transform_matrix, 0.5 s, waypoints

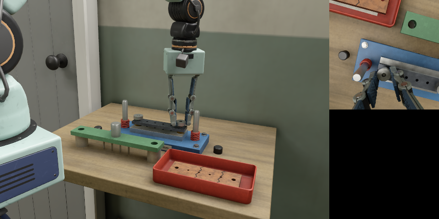R 485 -59 83, 0 0 -100, -75 67 0, 27. Base. Camera -134 -499 355, 74 59 -31, 63 -77 3
matrix: -0.665 -0.747 0.001 0.485 -0.747 0.665 -0.002 -0.059 0.001 -0.002 -1.000 0.083; gripper: 0.027
base: 0.000 0.000 0.000

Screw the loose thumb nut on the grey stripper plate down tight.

matrix: 0.084 -0.996 0.005 0.482 -0.996 -0.085 -0.008 -0.059 0.008 -0.004 -1.000 0.083; gripper: 0.039
